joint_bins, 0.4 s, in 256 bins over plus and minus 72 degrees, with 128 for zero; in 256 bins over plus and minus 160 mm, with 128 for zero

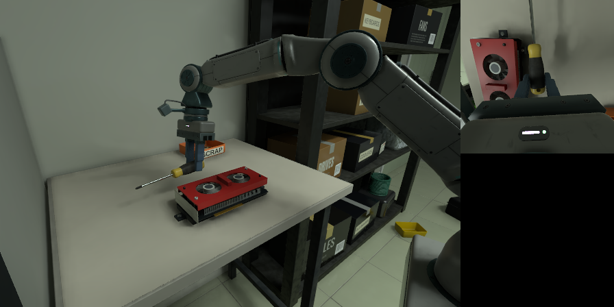R joints -9 44 0 59 11 79 107, 676 149 73, -8 19 -98, 98 -15 -11, 30. Torso joints 342. Base. Camera 228 559 332, 58 -74 -35, -78 -62 0

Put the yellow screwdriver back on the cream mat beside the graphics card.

128 131 128 135 129 119 126 0 128 128 128 128
